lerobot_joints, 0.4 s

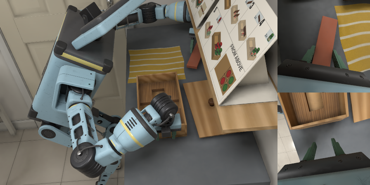R joints 100 81 -44 109 105 -107 -61, 419 -431 96, -1 20 -98, 100 4 0, 50. L joints 118 29 -76 56 112 -94 -83, 630 182 28, -20 -48 -85, -93 38 0, 56. Torso joints 317. Camera 410 -1194 1038, -7 73 -68, 99 -1 -10
{"right_j1.pos": 99.6, "right_j2.pos": 80.6, "right_j3.pos": -44.2, "right_j4.pos": 108.9, "right_j5.pos": 105.0, "right_j6.pos": -107.4, "right_j7.pos": -61.0, "right_grip.pos": 45, "left_j1.pos": 118.3, "left_j2.pos": 29.3, "left_j3.pos": -76.0, "left_j4.pos": 56.3, "left_j5.pos": 111.6, "left_j6.pos": -94.3, "left_j7.pos": -83.0, "left_grip.pos": 51, "t1.pos": 316.7}

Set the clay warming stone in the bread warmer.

{"right_j1.pos": 99.7, "right_j2.pos": 80.7, "right_j3.pos": -44.1, "right_j4.pos": 108.9, "right_j5.pos": 105.0, "right_j6.pos": -107.5, "right_j7.pos": -61.0, "right_grip.pos": 45, "left_j1.pos": 118.1, "left_j2.pos": 42.4, "left_j3.pos": -75.4, "left_j4.pos": 84.4, "left_j5.pos": 115.4, "left_j6.pos": -89.1, "left_j7.pos": -67.8, "left_grip.pos": 41, "t1.pos": 316.0}
